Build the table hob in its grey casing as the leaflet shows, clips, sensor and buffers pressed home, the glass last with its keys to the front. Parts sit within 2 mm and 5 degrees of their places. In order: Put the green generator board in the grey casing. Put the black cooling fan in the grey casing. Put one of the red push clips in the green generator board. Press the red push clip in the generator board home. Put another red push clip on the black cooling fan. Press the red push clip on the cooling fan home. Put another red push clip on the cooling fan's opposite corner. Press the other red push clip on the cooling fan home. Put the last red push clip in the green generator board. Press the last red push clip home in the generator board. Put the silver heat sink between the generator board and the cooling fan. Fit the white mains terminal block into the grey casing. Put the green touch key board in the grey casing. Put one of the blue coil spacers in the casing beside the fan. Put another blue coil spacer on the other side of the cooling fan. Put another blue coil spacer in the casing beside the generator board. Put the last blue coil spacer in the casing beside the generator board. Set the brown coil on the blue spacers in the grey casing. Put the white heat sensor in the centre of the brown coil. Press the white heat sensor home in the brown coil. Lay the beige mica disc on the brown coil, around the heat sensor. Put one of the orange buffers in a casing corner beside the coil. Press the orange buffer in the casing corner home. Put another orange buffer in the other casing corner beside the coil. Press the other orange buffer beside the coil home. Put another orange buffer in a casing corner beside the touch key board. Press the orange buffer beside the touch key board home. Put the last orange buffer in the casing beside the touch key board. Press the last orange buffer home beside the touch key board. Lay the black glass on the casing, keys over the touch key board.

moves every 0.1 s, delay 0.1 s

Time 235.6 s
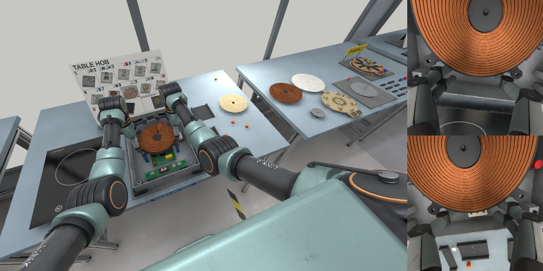C553 R468653372496600497474502597073t500454646i512546647m488543646e513598306 L426653354504600501548499412072t500544645i512452647m488457647e440599276 E478552

R497502497 L504503500
R497502497 L504503500
R497503497 L504503500
R497503497 L504503500
R497502497 L504502499
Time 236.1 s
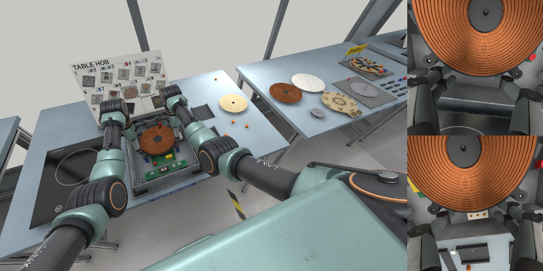C553 R468656372496600497474502597073t500454646i512546647m488543646e514598306 L426656354504600501548499412072t500544645i512452647m488457646e440599275 E478552

R497500497 L504500499
hold
hold
R499498498 L502498499t500500501
R500498498 L500498499t500501500m500499500
R502498499 L499498498m500498500
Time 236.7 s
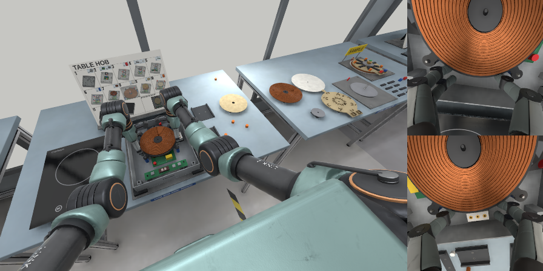C553 R468657372495600497474502597073t500454646i512546647m488543646e514598306 L425657354504600501548499412072t500545646i512452647m488457646e440600275 E478552

R503498500 L498498497t500501500
R504498500 L497498497
R505497500i500499500m500501500 L497497497
R504492499t500499500i500501500m500502500 L498492497
R502485499i500501500 L499486498
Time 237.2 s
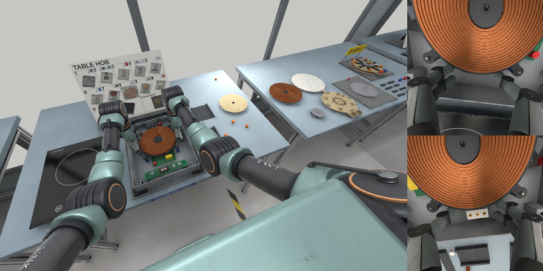C553 R469656372495600497474502597072t500455646i512544647m488543646e515599306 L424656354505600501548499412073t500546646i512455647m488456646e439600275 E478552

R501479498 L500479499
R500475499 L500474499
R501474499 L500474498
R501475499 L500475498
R501484499 L501484499
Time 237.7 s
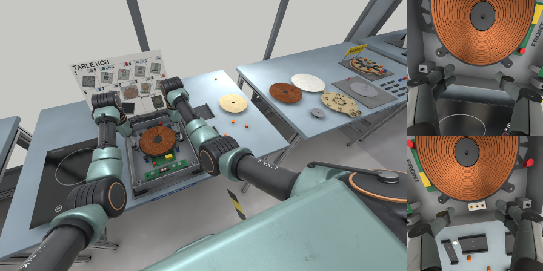C553 R470645373495600497474502597073t500454646i512545647m488544646e514597306 L424645354505600502548499412073t500546646i512455647m488456646e440599276 E478552

hold
hold
hold
R500499498
Rt500496501i500504501m500505501
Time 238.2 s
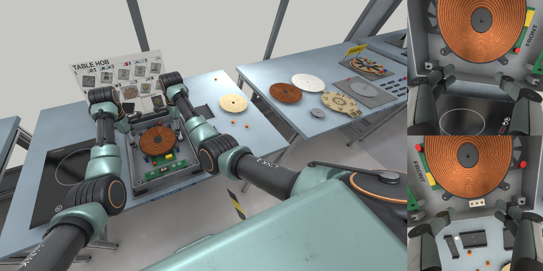C553 R470642373495600497474502597073t500454646i512545647m488544646e513597307 L424642354505600501548499412073t500546646i512455647m488456646e440598276 E478552

Rt500489502i500512502m500510502
Rt500477501i500523501m500522501
Rt500476499i500524499m500522500
Rt500484498
hold
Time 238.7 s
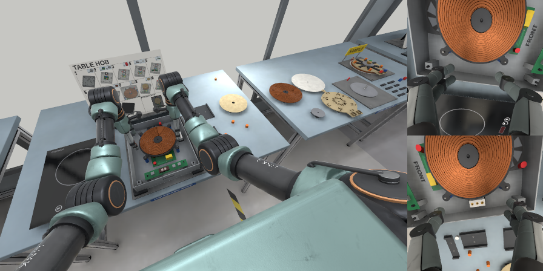C553 R470643372495600497474502597123t500429646i512570647m488568648e513597307 L424643354505600501548499412073t500546646i512455647m488456646e440598276 E478552

Rt500496499i500504499m500506499
hold
hold
R511500501501507499500t500505500i500495500m500496500 L494494490504493497500
R522502504501516499500t500512500i500488500m500488500 L488490481508486494500
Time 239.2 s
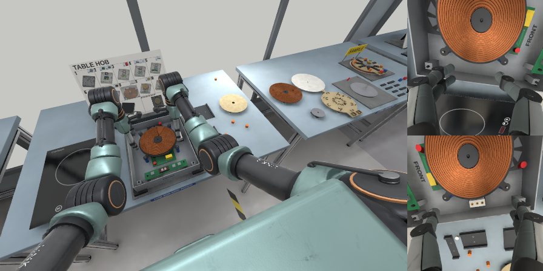C553 R471643373495600497478502597126t500426646i512573647m488573647e514598306 L423642352506600504551500414073t500546646i512455647m488456646e439600274 E478552

R532504506500524499500t500512500i500488500 L482487473511481493500
R537505506500528499500t500510500i500489500m500490500 L480484471513478492500
R541505506501532499500t500507500i500489500m500490500 L479484468514476492500
R541506503501533499500t500506500i500489500m500489500 L479484468515475493500
R540506499500532499500t500505500i500489500m500489500 L480484468516475495500
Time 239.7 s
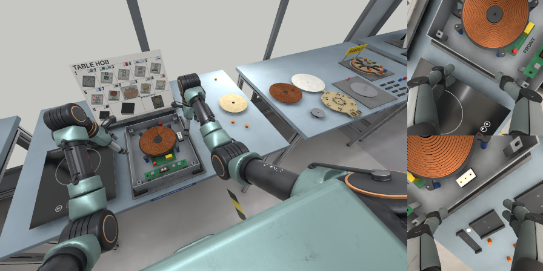C553 R491646376496600501531501595096t500441646i512554647m488555647e525607306 L412634338512594533582509444073t500546646i512455647m488456646e431618254 E478552

R540506494499533498500t500506499i500489498m500489499 L480484468516475497500
R541506488499533498500t500507500i500488494m500489496 L480484468517475499500
R540506483500533499500t500508499i500488489m500489491 L480484468517475500500
R538508480501532500500t500509500i500487486m500487485 L482484469516476501500
R535512480502531500500t500509496i500489489m500488487 L482485469516476503500
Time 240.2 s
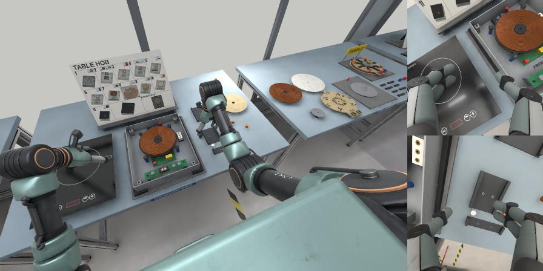C553 R512650370499600502580500560068t500451645i512535637m488537639e541618299 L401625322491578561598518491073t500546646i512455647m488456646e422627225 E478552

R526520485500523499500t500509493i500490494m500489492 L482486471516477504500
R518527491497515499500t500509489i500497498m500496497 L482486472515478505500
R508526496497507499500t500512487i500496499m500496499 L485488477512481506500
R502520499t500511491m500497500 L489491484508486505500
R500512499t500509495i500498500m500497500 L494494490505491503500
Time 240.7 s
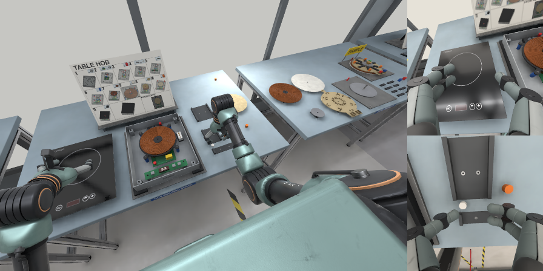C553 R520662366500600500593500538041t500468631i512526631m488527631e548622294 L391618310461560570592524531073t500546646i512455647m488456646e424629205 E478552

R501503499500500500500t500502501i500499500m500499500
Rt500496503i500497499m500498499
Rt500500499i500499500m500499500
R500499499t500504498
hold
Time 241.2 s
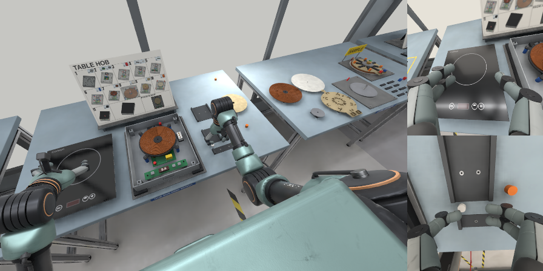C553 R520663366500600500593500538036t500471631i512524630m488525630e548622293 L391618309458559569591524534073t500546646i512455647m488456646e426629204 E478552

Rt500503499i500501500 L501500500
R500499500 L500500500
hold
hold
R500499499
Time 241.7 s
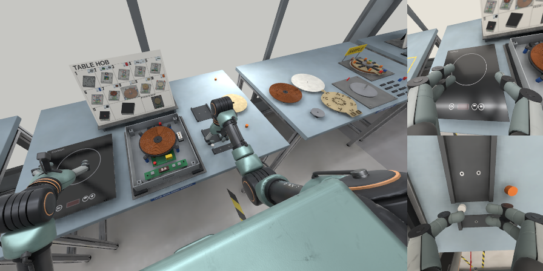C553 R520663366500600500593500538034t500474630i512525630m488525631e548622293 L391618309458559569591524534073t500546646i512455647m488456646e426629204 E478552

L501499499
R499498500501494499500t500492501i500509502m500509502
R498495502501483498500t500489508i500517514m500517514
R497493504501476498500t500483515i500517516m500518516
R497493504502474498500t500486514m500512512
R497494503502473498500i500504505
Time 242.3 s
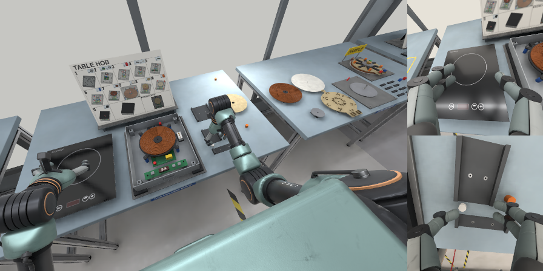C553 R519661368503600503576496564068t500458643i512543645m488543645e545621294 L391618309458559569591524534073t500546646i512455647m488456646e427629204 E478552

R497494503503473498500t500497503
R497496504503473498500
R497497504503473498500
R497498504503473498500
R497498504503474499500
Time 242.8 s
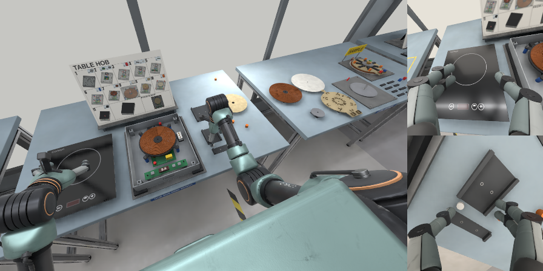C553 R517659370504599510535490593072t500455646i512544647m488544646e543621293 L391618309458559569591524534073t500546646i512455647m488456646e427629204 E478552

R498498504503474500500
R498498503503474500500
R498498503503473500500
R498498504503474500500
R498498504504474500500
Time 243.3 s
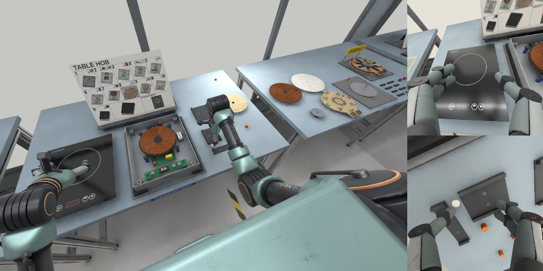C553 R515659373498599515486484598072t500455646i512544647m488544646e545622293 L391618309458559569591524534073t500546646i512455647m488456646e427629204 E478552

R498498504504473501500
R499498503502479501500
hold
hold
R500499499
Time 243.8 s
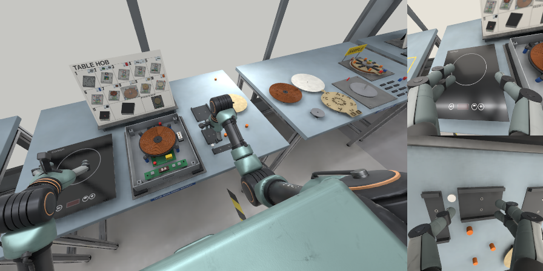C553 R514658375492598517459481589072t500455646i512544647m488544646e547622293 L391618309458559569591524534073t500546646i512455647m488456646e427629204 E478552

hold
R500501499
R501506500
R500509500500499500500
R497508499
R494505497
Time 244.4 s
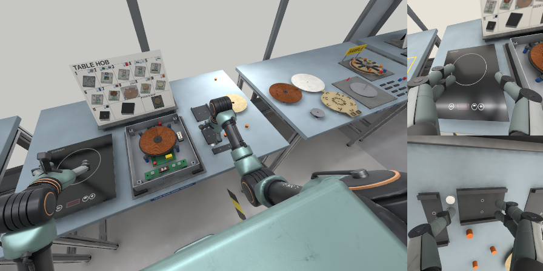C553 R513662375492598517458481589072t500455646i512544647m488544646e546622292 L391618309458559569591524534073t500546646i512455647m488456646e427629204 E478552

R493501496
R491499495
R491499495
R491499496
R491499496
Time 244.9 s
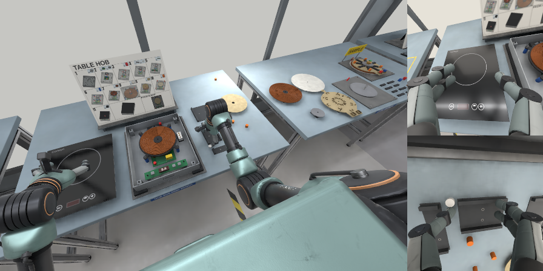C553 R509662373492598517458481589072t500455646i512544647m488544646e542623291 L391618309458559569591524534073t500546646i512455647m488456646e427629204 E478552

R491499496
R491499495
R491499495
R492499495
R493499496
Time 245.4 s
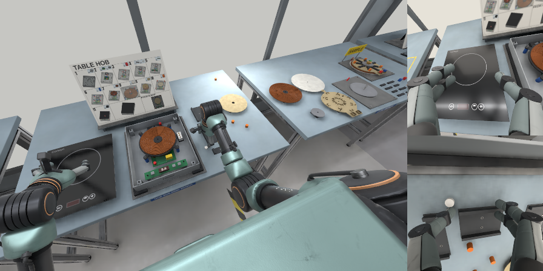C553 R504662371492598517458481589072t500455646i512544647m488544646e538623289 L391618309458559569591524534073t500546646i512455647m488456646e427629204 E478552

hold
hold
hold
hold
R501494498t500503495i500496494m500496494
R502490497t500508491i500488484m500488484
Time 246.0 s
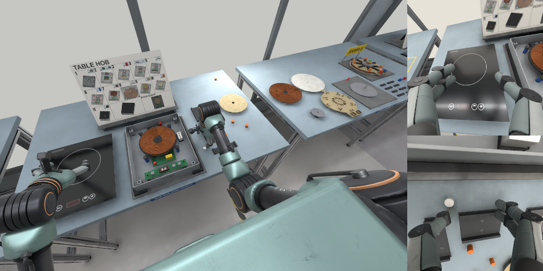C553 R503661370492598517458481589070t500456645i512543646m488543646e537622288 L391618309458559569591524534073t500546646i512455647m488456646e427629204 E478552

R502490496t500511486
R502492494498499500500t500511488i500490490m500490490
R501495492497498499500t500508492i500490496m500490496
R501498490496498498500t500505496i500490499m500490499
R501501489495498497500i500494499m500495499
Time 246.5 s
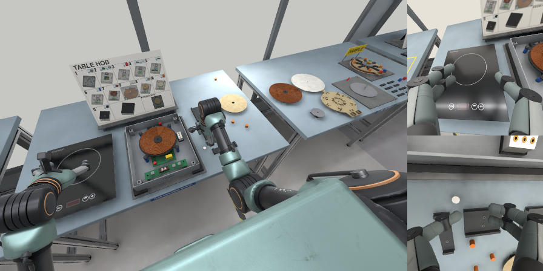C553 R503658367493599513456485589038t500471630i512526631m488525631e536622288 L391618309458559569591524534073t500546646i512455647m488456646e427629204 E478552

R501502489495498497500t500504500i500495500m500495500
R501502489495498498500t500506501i500497500
R501501489496497498500t500504500i500499500m500499500
R501501489496497497500t500504499i500499499m500499499
R501502490496498497500t500501500i500499500m500499500
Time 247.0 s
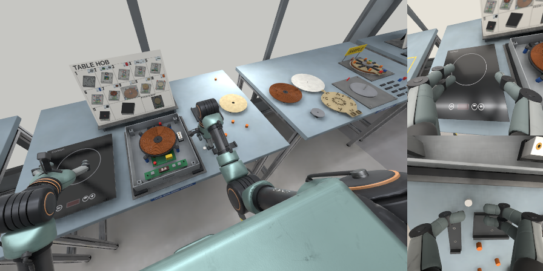C553 R504660361498600505452495587028t500476629i512521631m488521630e534622287 L391618309458559569591524534073t500546646i512455647m488456646e427629204 E478552

R501505492496499498500t500501499i500498499m500498499
R501506494497499499500t500502500i500499500m500499500
R501504496i500499500
Rt500503499i500498499m500498499
Rt500501500i500499500m500500501
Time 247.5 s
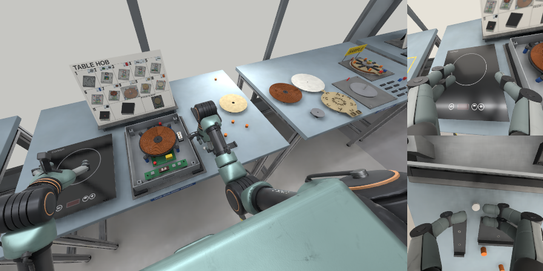C553 R504662358500600500450500587023t500479629i512519630m488519630e534622287 L391618309458559569591524534073t500546646i512455647m488456646e427629204 E478552

Rt500502500i500498500m500498500
R501501500t500500501i500501501m500501501
R501507500
R500514500
R500517499
R501515499
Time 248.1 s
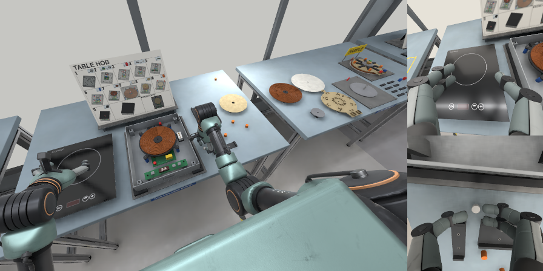C553 R504667359500600500450500587023t500479629i512519631m488520630e535623286 L391618309458559569591524534073t500546646i512455647m488456646e427629204 E478552

R501508500
hold
hold
hold
Rt500504501i500496501m500496501
Rt500505500
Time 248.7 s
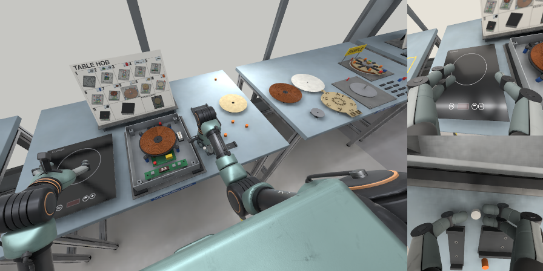C553 R504669359500600500450500587023t500479629i512519630m488519630e535623287 L391618309458559569591524534073t500546646i512455647m488456646e427629204 E478552

Ri500495500m500495500
R501502498t500503500i500495500m500495500
Rt500503500i500495500m500495500
R501501498i500495500m500495500
Rt500503501i500496501m500496501
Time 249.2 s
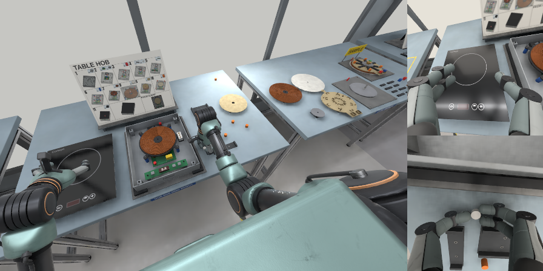C553 R504669359500600501450499587010t500485629i512512630m488513630e535623286 L391618309458559569591524534073t500546646i512455647m488456646e427629204 E478552

Rt500498501i500498501m500496501
Rt500499500i500500499m500500499
Rt500502498i500499498m500499498
Ri500499499m500500499
Rt500503499i500498500m500498500
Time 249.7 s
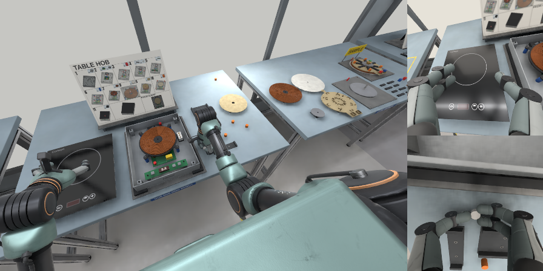C553 R504669359500600500450500587008t500485628i512511630m488510629e535623286 L391618309458559569591524534073t500546646i512455647m488456646e427629204 E478552

hold
hold
R501491499
R501480498
R500469499
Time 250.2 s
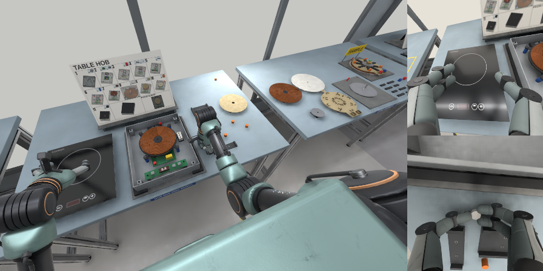C553 R504667359500600500450500587007t500486628i512510630m488510630e535623286 L391618309458559569591524534073t500546646i512455647m488456646e427629204 E478552

R500463499501500500500t500503500i500497499m500498499
R501461499505500502500
R502464498509500504500
R502471497510500504500
R501479498508500503500
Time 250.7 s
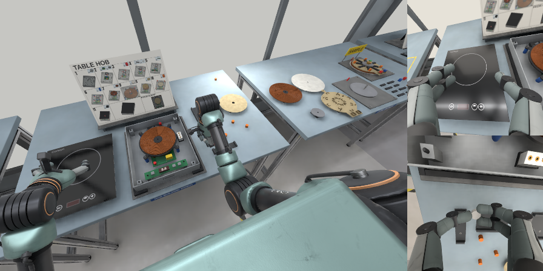C553 R504648358496599510450489586007t500486629i512510631m488510630e533623284 L391618309458559569591524534073t500546646i512455647m488456646e427629204 E478552

R500489499504500501500
hold
hold
R501499500
hold
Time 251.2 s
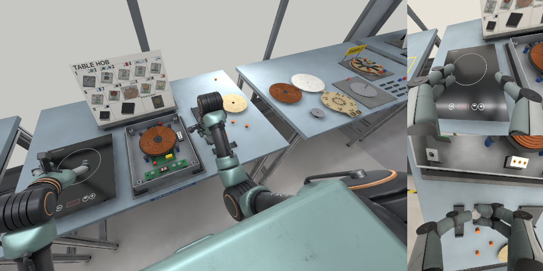C553 R504645358494599515451484585007t500486629i512510631m488510630e532623283 L391618309458559569591524534073t500546646i512455647m488456646e427629204 E478552

hold
hold
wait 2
B500502505
B500507518
B501513535
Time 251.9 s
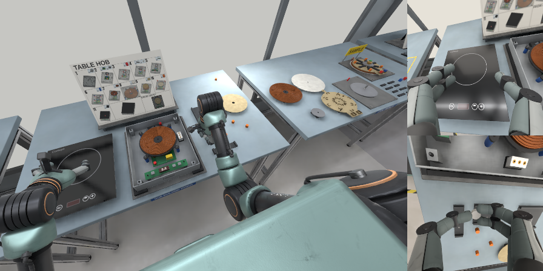C553 R504644358494599515451484585007t500486629i512510631m488510630e530623283 L391618309458559569591524534073t500546646i512455647m488456646e426629203 E478552

R499498498501500500500 B501519551
B500522559
B500523559
R500499498 B500520554
B500515540
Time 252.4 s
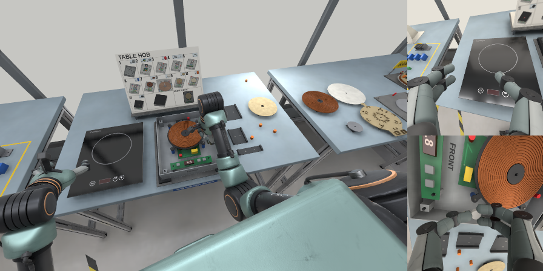C553 R504644359494599516451483585007t500487629i512510631m488510630e531623283 L391618309458559569591524534073t500546646i512455647m488456646e427629202 E478552

B500507521
hold
hold
hold
hold
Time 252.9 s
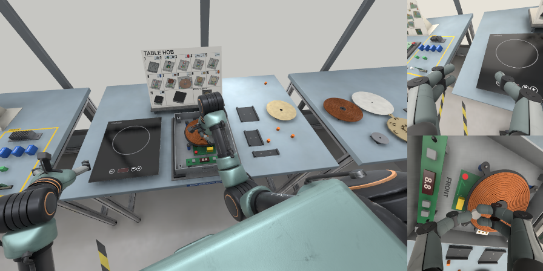C553 R504645359494599516451483585007t500487629i512510631m488510630e532623283 L391618309458559569591524534073t500546646i512455647m488456646e426629204 E478552

hold
hold
hold
hold
R500501508498498499500
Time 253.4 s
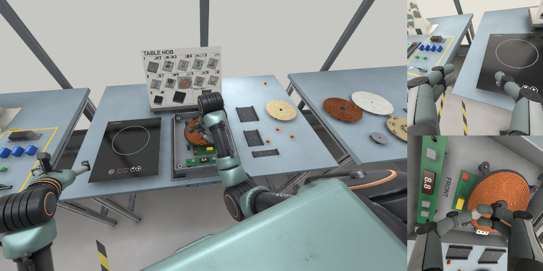C553 R504644359494599516451483585007t500487629i512510631m488510630e533623283 L391618309458559569591524534073t500546646i512455647m488456646e427629204 E478552

R497503517496497498500
R495504526494496498500
R494505530493494498500
R495506531493494497500
R496508526494495497500
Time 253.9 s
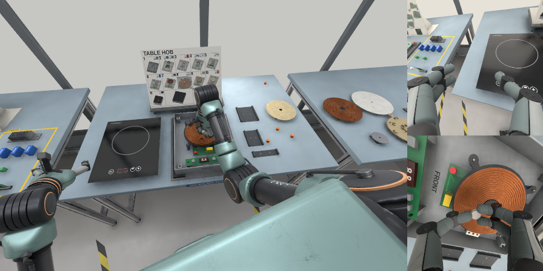C553 R502647371497600505444494582007t500487629i512510631m488510630e532614300 L391618309458559569591524534073t500546646i512455647m488456646e427629204 E478552

R497510516496496498500
R498510507t500503498i500496497
R500507502
R501502500
hold
